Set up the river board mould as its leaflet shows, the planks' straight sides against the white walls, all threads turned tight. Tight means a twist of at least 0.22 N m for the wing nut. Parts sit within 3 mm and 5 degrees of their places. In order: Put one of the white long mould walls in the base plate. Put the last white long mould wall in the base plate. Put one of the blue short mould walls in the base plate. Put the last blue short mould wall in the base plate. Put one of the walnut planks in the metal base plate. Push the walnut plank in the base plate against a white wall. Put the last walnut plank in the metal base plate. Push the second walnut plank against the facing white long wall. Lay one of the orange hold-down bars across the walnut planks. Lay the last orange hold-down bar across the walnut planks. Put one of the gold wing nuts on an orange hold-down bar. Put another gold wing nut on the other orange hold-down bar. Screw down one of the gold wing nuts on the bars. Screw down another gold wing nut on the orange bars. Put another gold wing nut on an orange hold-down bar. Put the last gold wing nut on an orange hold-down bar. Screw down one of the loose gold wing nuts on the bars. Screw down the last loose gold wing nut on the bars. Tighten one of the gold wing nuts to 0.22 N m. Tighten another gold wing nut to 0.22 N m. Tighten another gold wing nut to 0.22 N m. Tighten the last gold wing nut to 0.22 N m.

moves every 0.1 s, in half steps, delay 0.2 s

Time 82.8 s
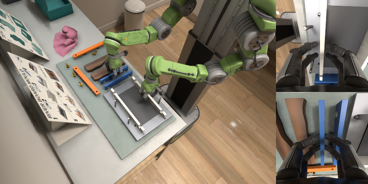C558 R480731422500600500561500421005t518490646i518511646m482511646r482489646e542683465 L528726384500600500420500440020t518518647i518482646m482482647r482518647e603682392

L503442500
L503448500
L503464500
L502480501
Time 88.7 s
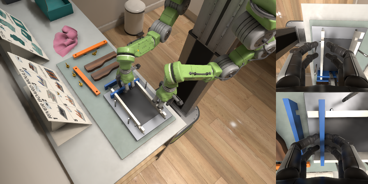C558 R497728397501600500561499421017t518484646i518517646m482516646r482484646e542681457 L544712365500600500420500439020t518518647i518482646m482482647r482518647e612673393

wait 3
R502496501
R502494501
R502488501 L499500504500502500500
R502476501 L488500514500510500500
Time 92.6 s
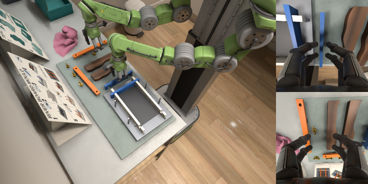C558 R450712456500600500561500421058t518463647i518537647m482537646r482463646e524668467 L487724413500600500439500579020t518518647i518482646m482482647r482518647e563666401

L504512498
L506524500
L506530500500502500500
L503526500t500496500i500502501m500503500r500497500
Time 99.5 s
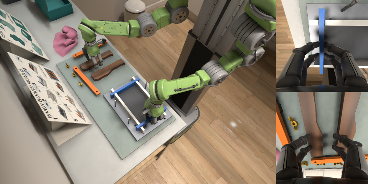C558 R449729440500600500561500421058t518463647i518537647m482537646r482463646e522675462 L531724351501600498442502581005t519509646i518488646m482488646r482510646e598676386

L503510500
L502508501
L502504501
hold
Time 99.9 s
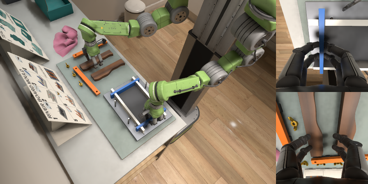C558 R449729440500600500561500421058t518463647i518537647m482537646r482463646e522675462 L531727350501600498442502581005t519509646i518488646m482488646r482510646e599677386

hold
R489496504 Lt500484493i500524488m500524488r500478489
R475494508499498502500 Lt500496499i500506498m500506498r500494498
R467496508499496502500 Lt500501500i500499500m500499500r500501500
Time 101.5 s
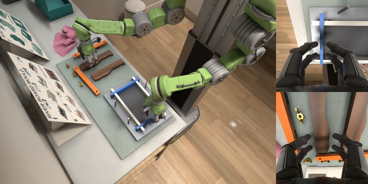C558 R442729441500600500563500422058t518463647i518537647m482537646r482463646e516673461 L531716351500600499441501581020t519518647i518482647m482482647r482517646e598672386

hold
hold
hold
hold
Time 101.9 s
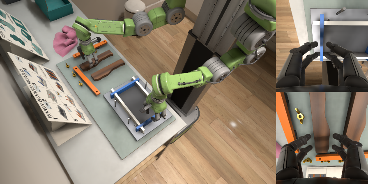C558 R442729441500600500563500422058t518463647i518537647m482537646r482463646e516674461 L531712350500600500441500581020t519518647i518482647m482482646r482517646e597669385

hold
L502500501
hold
L502500501
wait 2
R502510501
R502520501
R503526500
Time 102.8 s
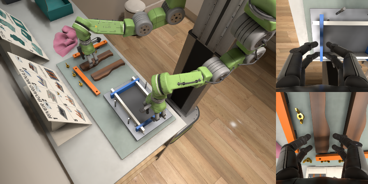C558 R442729441500600500563500422058t518463647i518537647m482537646r482463646e516674461 L531712351500600500442500581020t519518647i518482647m482482646r482517646e597669385

R503524500t500503500i500497500m500497500r500503500
R503514500t500505500i500495500m500495500r500505500
R502504501t500505500
Rt500505500i500495500m500495500r500505500
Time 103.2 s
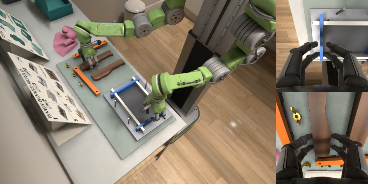C558 R442735441500600500563500422056t518464647i518536647m482536646r482464646e516675462 L531712351500600500442500581020t519518647i518482647m482482646r482517646e597669385

Rt500505500i500495500m500495500r500505500
Rt500502500i500499500m500495500r500505500
Rt500504499i500494499m500494499r500505499
Rt500511497i500483496m500484496r500515496
Rt500518495i500473492m500474492r500525492
R503498500t500519494i500472491m500473491r500527491
R503498500
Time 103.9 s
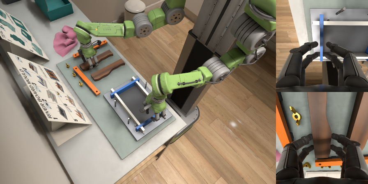C558 R442735442500600500563500422047t518469647i518532647m482531646r482469646e517676462 L531712351500600500442500581020t519518647i518482647m482482646r482517646e597669385

Rm500474492r500526492
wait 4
R503482500 L491498492
R503462500 L477498481
R504440498 L456498462
R512430492500506500500 L439500451
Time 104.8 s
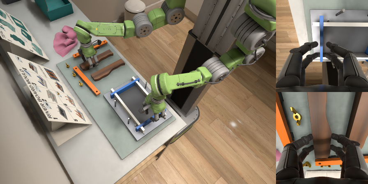C558 R442733441500600500563500422045t518470646i518531646m482530646r482470646e517676462 L530712350501600500442500581020t519518647i518482647m482482646r482517646e596669385

R534434469500524500500 L430498443
R560444448500542497500 L432498444
R582456431500554497500 L450496457
R596458421498562496500 L468496473
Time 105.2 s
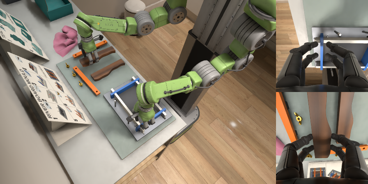C558 R445721439499600499557500418045t518470646i518531646m482530646r482470646e519672461 L519712341501600501441500581020t519518647i518482647m482482646r482517646e584667377

R601460418498566496500e543496487 L488498487
R600460417498568496500 L498498496
R600466417500568494500
R600474417498570493500
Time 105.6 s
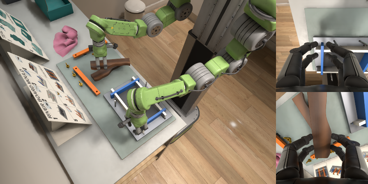C558 R465711421500600498512498401045t518470646i518531646m482530646r482470646e529672459 L510712334501600500441500581020t519518647i518482647m482482646r482517646e576664372

R600490414498570493500
R601506413498570493500
R602516414498568493500
R600518417500568494500
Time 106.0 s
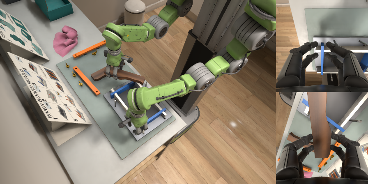C558 R483707406501600497469498405045t518470646i518531646m482530646r482470646e536673456 L510712334501600500442500581020t519518647i518482647m482482646r482517646e576665372

R591524428500562494500
R573528442498550496500
R545534465498530496500
R519536487
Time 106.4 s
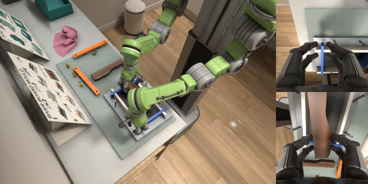C558 R503711389502600497429499430045t518470646i518531646m482530646r482470646e540678452 L510712334500600500442500581020t519518647i518482647m482482646r482517646e576665372

R504524498
R502508501
R502500501
hold
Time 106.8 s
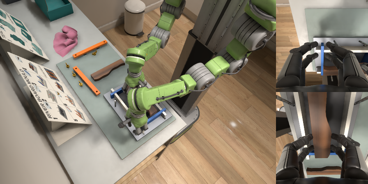C558 R509718384503600496420500440045t518470646i518531646m482530646r482470646e541684450 L510712334500600500442500581020t519518647i518482647m482482646r482517646e576665372

hold
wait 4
R502498504 L500498503
hold
R500498503
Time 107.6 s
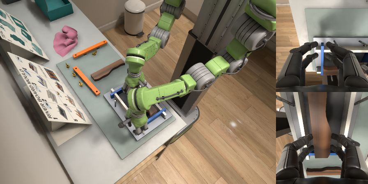C558 R509718384504600496420500439045t518470646i518531646m482530646r482470646e540685450 L510712334500600500441500581020t519518647i518482647m482482646r482517646e576665372

hold
Re507462514
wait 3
R502500501498500499500
hold
R502504501498500499500
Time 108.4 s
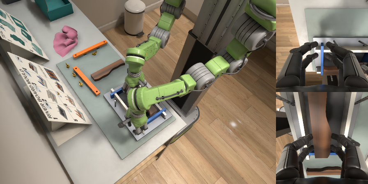C558 R509719384504600496420500439045t518470646i518531646m482530646r482470646e541685450 L510712334500600500441500581020t519518647i518482647m482482646r482517646e576665372

R503508500
R502510501e500502503
R499508504e500498506
R499508507e500500506
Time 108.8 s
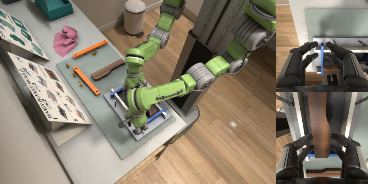C558 R509720384504600495421501439045t518470646i518531646m482530646r482470646e540686450 L510712334500600500442500581020t519518647i518482647m482482646r482517646e576665372

R502508504e500502503
R502508501e500502500
R502510501502500501500
R502510501
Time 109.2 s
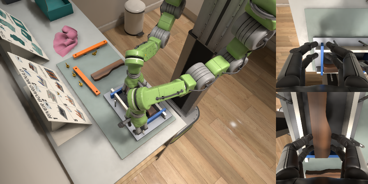C558 R508722385504600495420501439045t518470646i518531646m482530646r482470646e541686451 L510712334500600500442500581020t519518647i518482647m482482646r482517646e576664372

R503510500502500501500
R503510500500500503500
R502510501500500503500
R502508501502500501500
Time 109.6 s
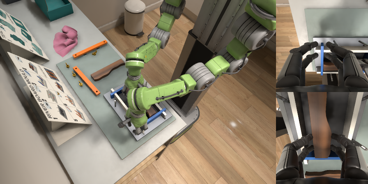C558 R508725385503600497420501439045t518470646i518531646m482530646r482470646e541687451 L510712334500600500442500581020t519518647i518482647m482482646r482517646e576664372

R502508501502500501500
R502510501502500501500
R502510501502500501500
R503510500502500501500
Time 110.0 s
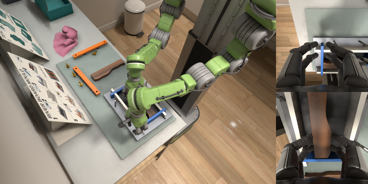C558 R509727385502600498420500439045t518470646i518531646m482530646r482470646e541688451 L510712334500600500442500581020t519518647i518482647m482482646r482517646e576664372

R503508500502500501500
R502504501502500501500
hold
hold
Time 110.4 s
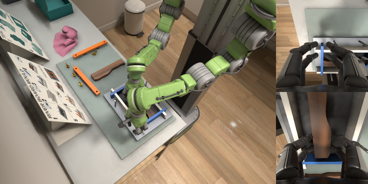C558 R509729384501600499420500439045t518470646i518531646m482530646r482470646e542688451 L510712334500600500442500581020t519518647i518482647m482482646r482517646e576664372

Rt500514497i500479495m500480495r500520495 L511498491
Rt500505499i500493499m500493499r500507499 L521498478
Rt500499500i500501500m500501500r500499500 L532498462
Rt500499500i500501500m500501500r500499500 L542498451
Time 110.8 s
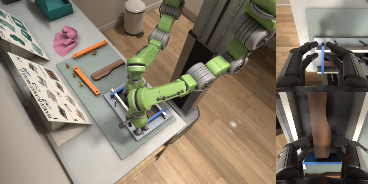C558 R509730384501600500420500439045t518470646i518531646m482530646r482470646e542688451 L511712333500600500442500581020t519518647i518482647m482482646r482517646e576664372

Rt500498500i500502500m500502500r500498500 L538498456
R502498501t500498500i500502500m500502500r500498500 L527498468
R502496501504500495500t500497500i500503500m500503500r500497500 L513500485
R499494502509500489500 L505500497
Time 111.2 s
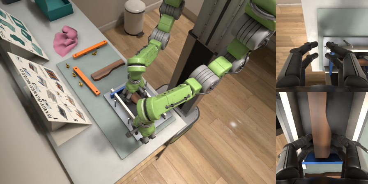C558 R509729384501600500420500439050t518468647i518533647m482532646r482467646e542688451 L518712324500600500442500581020t519518647i518482647m482482646r482517646e579664369

R496488499516500482500m500502500
R494484498521500473500t500499500
R497484497523500470500m500501500r500499500
R498484499522500471500t500499500
